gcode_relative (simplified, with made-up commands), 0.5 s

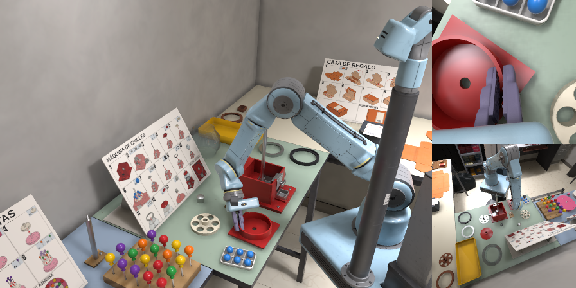R 262 396 31, -64 10 -76, 16 99 0, 5. Base. Camera -616 843 918, 80 -33 -50, -38 -92 0

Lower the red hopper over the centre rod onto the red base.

G91 G1 X-0.1 Y0.1 Z11.9 A0.0 B0.0 C0.0 S0.0
